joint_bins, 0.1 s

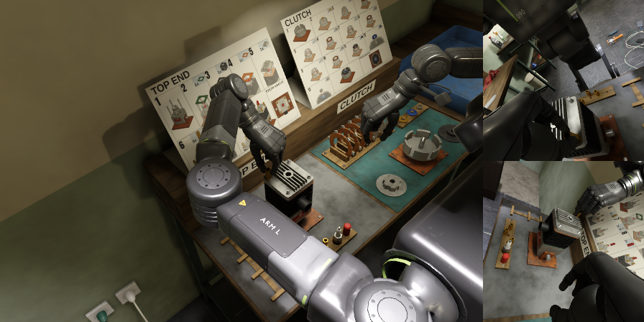R joints 86 80 -82 129 100 -57 -15, 341 -233 1090, 0 0 -100, 49 87 0, 13, tips 16 27 124, 16 66 126, 6 44 74, -10 40 66, -21 39 59. L joints 92 10 -93 55 127 -105 -114, 461 38 1080, -1 -1 -100, 96 29 -1, 0, tips 21 -36 124, 16 -58 125, 6 -45 62, -10 -43 56, -22 -42 50. Torso joints 392. Base. Camera -41 435 1787, 58 -37 -72, -62 -78 -10

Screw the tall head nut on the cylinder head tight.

128 128 128 128 128 128 128 33 128 128 128 128 128 128 128 128 128 128 128 128 128 128 128 128 128 128 128 128 128 128 0 128 128 128 128 128 128 128 128 128 128 128 128 128 128 128 128 128 128 128
